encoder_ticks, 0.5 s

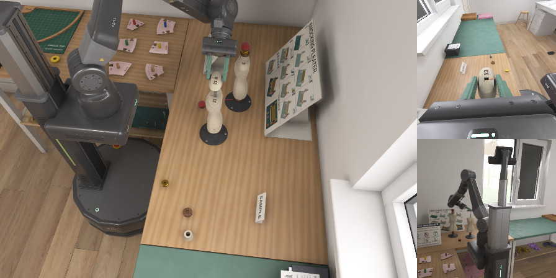R joints -29 35 96 -47 88 -41, 497 1 326, -2 -85 -53, -100 2 0, 42. Torso joints 502. Base. Camera 541 -737 1096, -5 54 -84, 99 11 1
1723,2449,3138,1509,3052,1581,42,502,0,0,2048

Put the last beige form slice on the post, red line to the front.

1722,2485,3156,1507,3016,1621,31,502,0,0,2048
